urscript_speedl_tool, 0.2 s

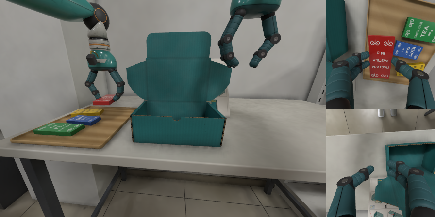R 187 -22 301, -1 100 0, -99 -1 11, 30, tips 0 -24 146, 12 23 146, -12 23 147. L -199 88 423, 0 100 1, -100 0 -3, 47, tips 0 32 145, 12 -32 146, -12 -32 146. Base. Head 5 18. Camera 194, 0 30 95, 100 0 0

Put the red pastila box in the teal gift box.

speedl(in_tool([0.000, 0.000, 0.000, 0.00, 0.00, 0.00]), a=5) # right
rq_move(195) # right
set_thumb([0.000, 0.000, 0.000]) # right
set_index([0.000, 0.000, 0.000]) # right
set_middle([0.000, 0.000, 0.000]) # right
speedl(in_tool([0.175, -0.146, -0.103, 0.00, 0.00, 0.39]), a=5) # left
rq_move(190) # left
set_thumb([0.000, 0.000, 0.000]) # left
set_index([0.000, 0.000, 0.000]) # left
set_middle([0.000, 0.000, 0.000]) # left
set_base([0.000, 0.000, 0.00])
set_head([0.00, 0.00])
